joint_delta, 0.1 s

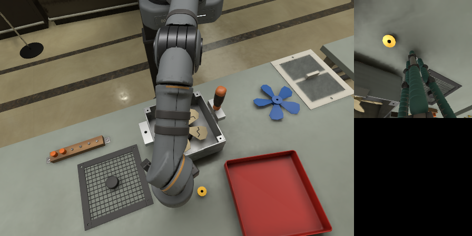R joints -19 33 82 40 -18 68 -121, 699 -77 14, 0 0 -100, 100 -5 0, 26. Torso joints 870. Base. Camera 807 -63 687, -50 4 -86, 15 99 -4

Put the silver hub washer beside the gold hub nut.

R500500500500500500500509 B500500500
